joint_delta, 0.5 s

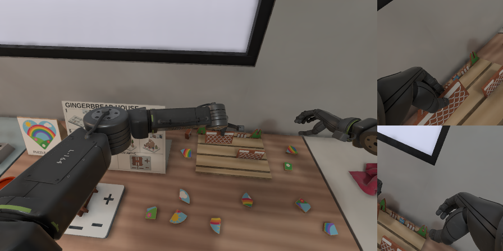R joints 52 84 -61 110 74 -23 32, 542 -340 300, 30 36 -88, 94 4 33, 30, tips 12 18 104, 18 60 105, 4 60 105, -11 61 102, -23 62 92. L joints 77 7 -94 76 44 -59 75, 589 -98 194, 0 -14 -99, -98 18 -2, 3, tips 13 -29 105, 17 -45 106, 4 -44 104, -10 -40 102, -24 -41 92. Torso joints 890. Base. Camera 134 5 701, 69 6 -72, 9 -100 0

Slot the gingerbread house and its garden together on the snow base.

R500500500500500500500501t500500500i500500500m500500500r500500500l500500500 L624516575551627392444497t501486495i500510496m500502498r500502499 B500500500
